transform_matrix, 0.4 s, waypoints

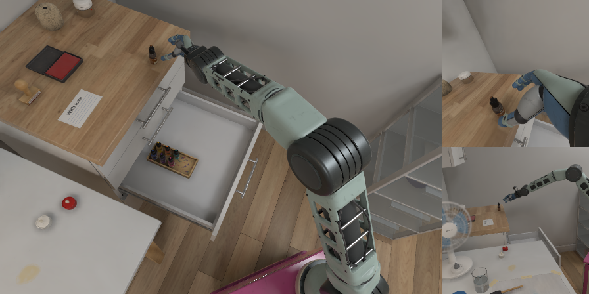R 1108 166 952, 50 66 -56, 79 -61 0, 64, tips 13 0 104, 20 75 106, 5 79 105, -9 33 56, -18 32 50. Camera 428 324 1631, 39 -24 -89, -37 -92 9
matrix: 0.339 0.794 0.505 1.108 0.445 -0.608 0.658 0.166 0.829 0.002 -0.559 0.952; gripper: 0.064; thumb: 0.013 0.000 0.104; index: 0.020 0.075 0.106; middle: 0.005 0.079 0.105; ring: -0.009 0.033 0.056; little: -0.018 0.032 0.050

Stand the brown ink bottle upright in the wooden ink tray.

matrix: 0.339 0.794 0.505 1.133 0.445 -0.608 0.658 0.198 0.829 0.002 -0.559 0.917; gripper: 0.048; thumb: 0.013 0.015 0.104; index: 0.020 0.069 0.106; middle: 0.005 0.070 0.105; ring: -0.009 0.034 0.055; little: -0.017 0.032 0.049
